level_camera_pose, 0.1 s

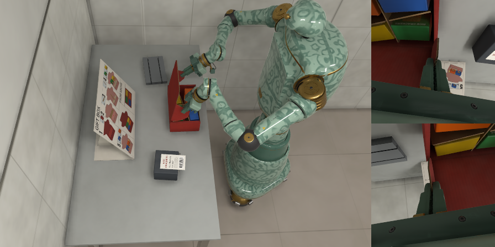R 58 1330 1215, -79 59 -18, 26 4 -97, 3. L 65 1316 975, -48 88 3, -13 -4 -99, 2. Base. Camera 2352, 5 83 56, 100 -5 0
R514832554421559482526504403003 L516829494452588503487496401002 B500500500

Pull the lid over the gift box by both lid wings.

R516834552416553489516505401003 L518831496446584500497498400003
